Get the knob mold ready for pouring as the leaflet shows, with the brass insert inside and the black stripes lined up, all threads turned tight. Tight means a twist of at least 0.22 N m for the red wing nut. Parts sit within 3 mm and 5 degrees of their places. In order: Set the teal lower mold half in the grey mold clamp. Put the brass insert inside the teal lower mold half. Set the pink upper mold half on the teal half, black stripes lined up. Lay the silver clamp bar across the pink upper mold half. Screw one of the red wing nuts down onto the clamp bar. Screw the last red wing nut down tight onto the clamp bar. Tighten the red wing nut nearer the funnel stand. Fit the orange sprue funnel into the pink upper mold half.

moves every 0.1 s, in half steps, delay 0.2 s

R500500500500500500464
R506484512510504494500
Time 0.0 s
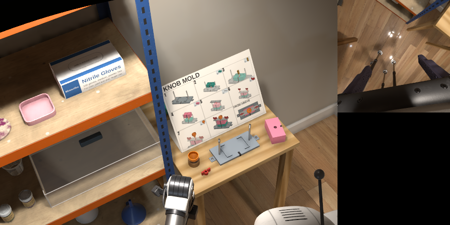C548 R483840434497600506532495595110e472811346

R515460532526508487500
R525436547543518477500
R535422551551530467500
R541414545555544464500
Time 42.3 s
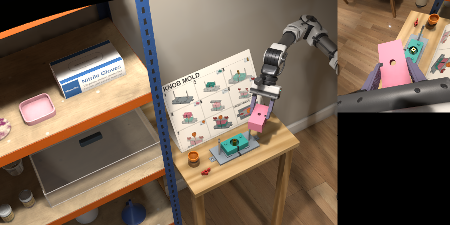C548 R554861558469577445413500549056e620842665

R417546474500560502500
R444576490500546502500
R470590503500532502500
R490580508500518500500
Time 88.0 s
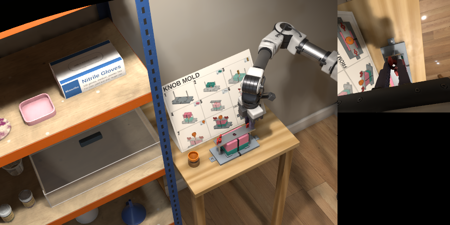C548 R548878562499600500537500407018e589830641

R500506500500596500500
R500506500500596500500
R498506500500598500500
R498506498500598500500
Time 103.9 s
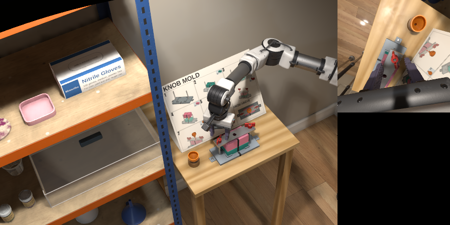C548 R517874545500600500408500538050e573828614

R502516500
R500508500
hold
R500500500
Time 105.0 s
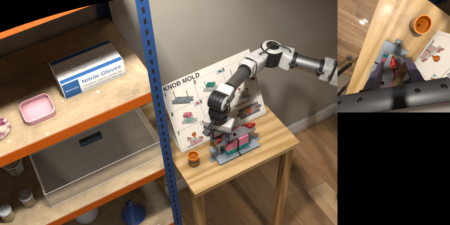C548 R516879545499600500407499537048e573831615

hold
hold
R502500500500508498500
R502500500500544498500
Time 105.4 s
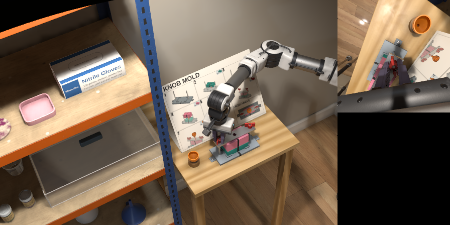C548 R516879545499600500407499537018e573831615

R502500500500580500500
R502500500500598500500
R502500500502602500500
R502500500502602498500
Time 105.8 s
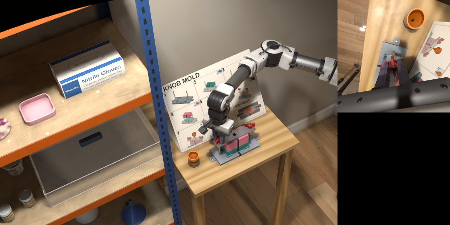C548 R516879545499600500421500561018e573830615

R500500500500594500500
R500500500500566500500
R500500500500536500500
R500500500500520500500
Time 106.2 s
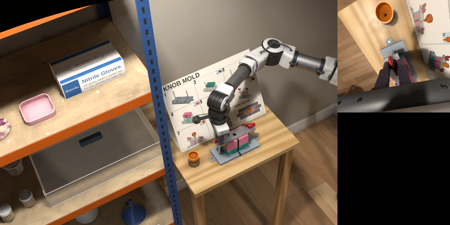C548 R516879545500600500479500598018e574828614

R500500500500518500500e498502498
R500500500500518500500
R500500500500522500500
R500500500500534500500
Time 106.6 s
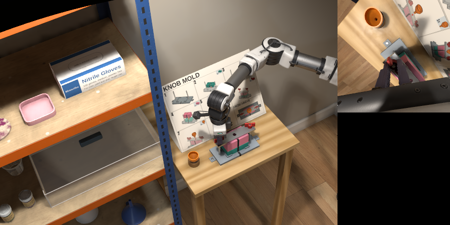C548 R516879545500600500499500600017e574828614

R500500500502548500500
R500500500502554500500
R500500500502554500500
R500500502500554500500
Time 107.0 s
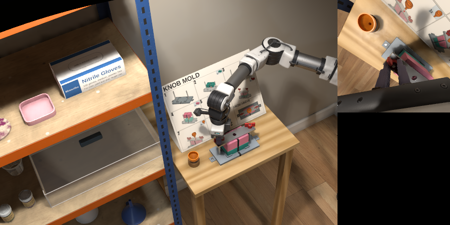C548 R516879545500600500523500597017e574827614

R500500502500552500500
R500500502500540500500
R500500502502528500500
R500500500500492500500
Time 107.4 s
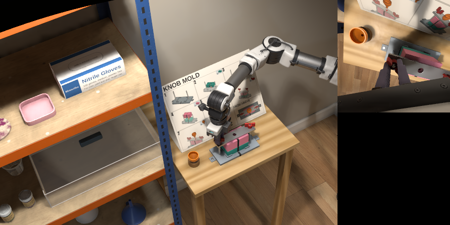C548 R516879545500600500556500583017e574826614

hold
hold
hold
hold
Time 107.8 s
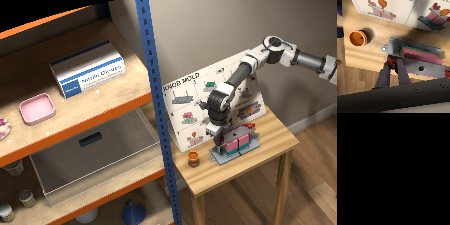C548 R516879545500600500559500581017e574825614

R500500500500498500533
hold
hold
hold
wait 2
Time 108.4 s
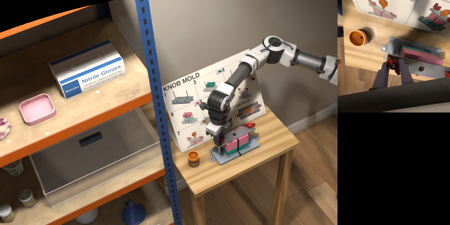C548 R516879545500600500558500581032e574826614

hold
hold
R500490500
R500466500502500502500
R492444496508502510500
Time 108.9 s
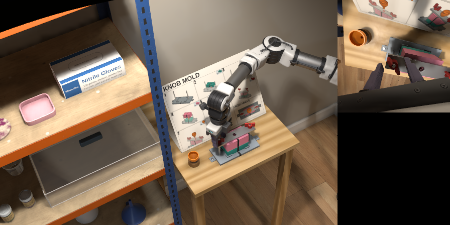C548 R516879545500600500558500581050e574826614

R476436483517502522500
R459448469527502535500
R443474454535504545500
R433504452541504553514
